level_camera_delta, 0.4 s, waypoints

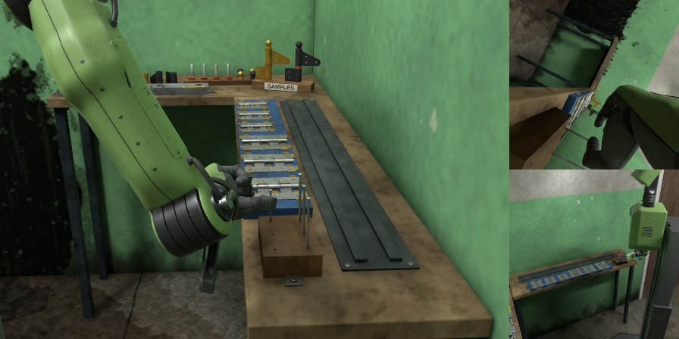R 11 325 713, 76 22 61, -64 4 77, 8, tips 17 31 107, 18 65 108, 6 43 74, -10 40 66. Base. Camera 406, 0 37 93, 100 0 0

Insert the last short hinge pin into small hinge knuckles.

R515502512500502500499t500500501i500500500m500500500r500500500 B500500500
